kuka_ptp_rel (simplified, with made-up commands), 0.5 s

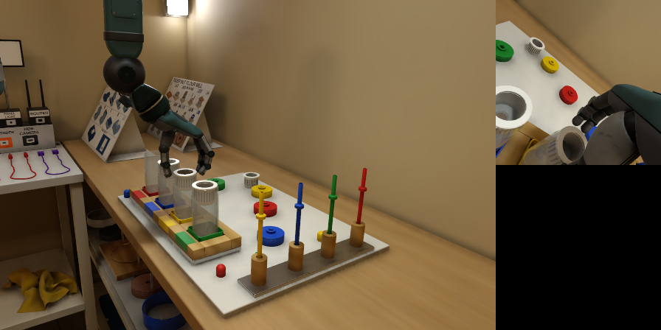R joints 10 46 136 -39 -1, 464 -55 157, 0 -2 -100, 99 -15 0, 57, tips 15 11 125, 21 82 126, 4 83 126. Torso joints 829. Base. Camera 137 -797 418, 53 80 -30, 84 -55 2

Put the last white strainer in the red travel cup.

PTP_REL {A1 -0.18, A2 -3.96, A3 1.13, A4 2.82, A5 0.17}
GRIP(63.8)
SET_thumb({thumb_x 0.0, thumb_y 1.6, thumb_z 0.0})
SET_index({index_x 0.0, index_y -1.0, index_z 0.1})
SET_middle({middle_x 0.0, middle_y -1.3, middle_z 0.0})
